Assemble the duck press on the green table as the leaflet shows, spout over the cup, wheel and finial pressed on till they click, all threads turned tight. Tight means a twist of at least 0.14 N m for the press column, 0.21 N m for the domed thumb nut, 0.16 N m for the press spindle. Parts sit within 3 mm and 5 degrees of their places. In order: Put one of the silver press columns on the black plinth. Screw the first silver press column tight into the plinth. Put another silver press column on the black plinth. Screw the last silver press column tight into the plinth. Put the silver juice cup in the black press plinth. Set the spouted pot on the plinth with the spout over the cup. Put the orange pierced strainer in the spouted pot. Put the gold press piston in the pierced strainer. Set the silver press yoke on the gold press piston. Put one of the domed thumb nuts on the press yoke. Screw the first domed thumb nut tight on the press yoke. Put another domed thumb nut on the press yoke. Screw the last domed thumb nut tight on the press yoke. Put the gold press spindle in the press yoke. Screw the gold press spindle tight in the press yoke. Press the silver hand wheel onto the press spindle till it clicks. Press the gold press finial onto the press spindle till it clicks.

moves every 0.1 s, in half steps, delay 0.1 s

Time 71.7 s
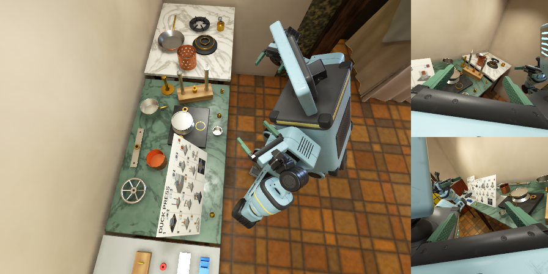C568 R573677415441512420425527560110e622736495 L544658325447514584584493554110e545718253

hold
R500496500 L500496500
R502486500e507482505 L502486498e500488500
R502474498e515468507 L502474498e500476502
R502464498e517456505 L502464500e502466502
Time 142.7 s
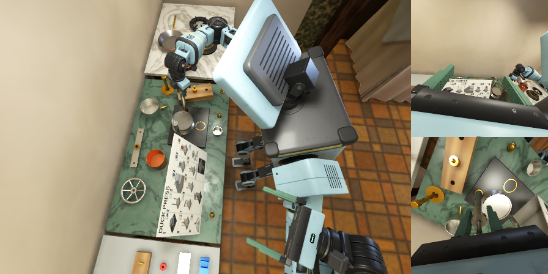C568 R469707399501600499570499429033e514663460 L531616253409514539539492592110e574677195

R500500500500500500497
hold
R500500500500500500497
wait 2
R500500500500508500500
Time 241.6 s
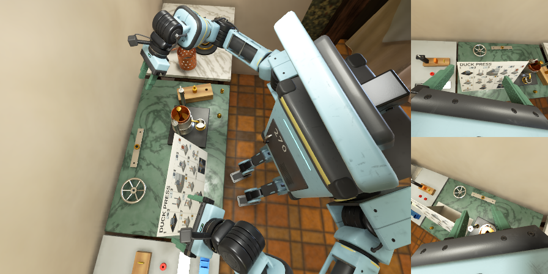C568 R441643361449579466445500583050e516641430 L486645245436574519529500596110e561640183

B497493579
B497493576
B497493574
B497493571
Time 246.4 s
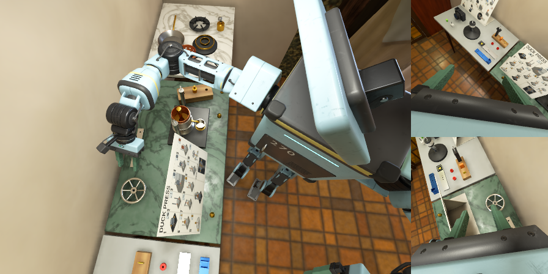C568 R427676295486583446403500526050e469636395 L573639203442574466449500586110e668636200

R467580560506492498500
R469582559506492498500
R469582559506492500500
R469582561506492500500
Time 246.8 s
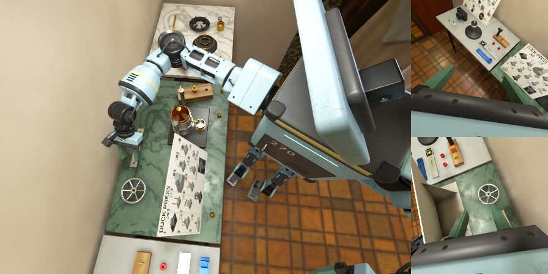C568 R421692307489585449402500521050e471634397 L574639202442574466449500586110e669636201

R469582561506494500500
R469582559506494500500
R469584559506492500500
R469584561506492500500
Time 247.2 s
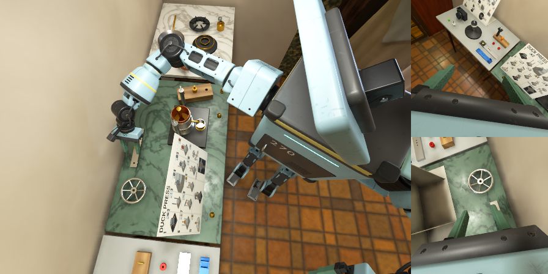C568 R413712322493588452401500515050e470637396 L574639202442574466449500586110e669636201

R469582561506492500500
R469582559506492500500
R471582559506492500500
R473576557506494502500
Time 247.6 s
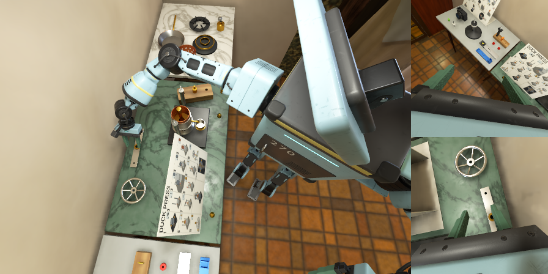C568 R407728334496589455400500509050e468643393 L574639202442574466449500586110e669636201

R474566549504494502500
R482548537504496500500
R489530523
R494514510502498502500
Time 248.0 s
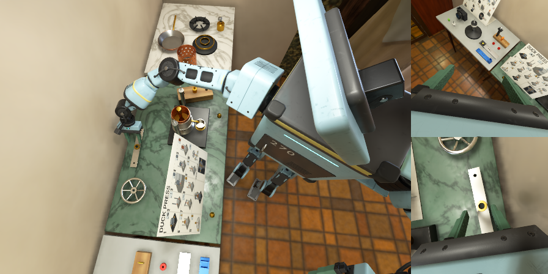C568 R402743345498591458400500505050e467655387 L574639202442574466449500586110e669636201

hold
hold
R500512494
R499526488 L500500500
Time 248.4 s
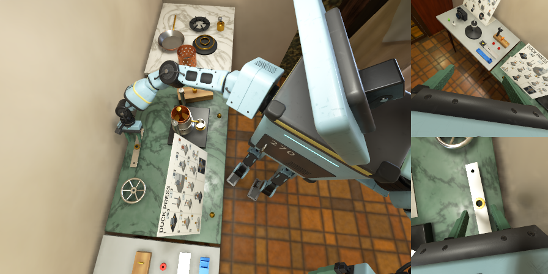C568 R402744346498591459400500504050e467655386 L574639202442574466449500586110e669636201

R501546478e496532466
R499558474e496544454
R499552476
R499538488
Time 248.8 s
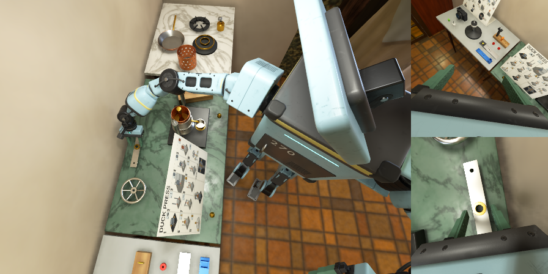C568 R402753342498591459400500504050e467662379 L574638202442574466449500586110e669636201

R498516494
hold
hold
R500500500500500500460
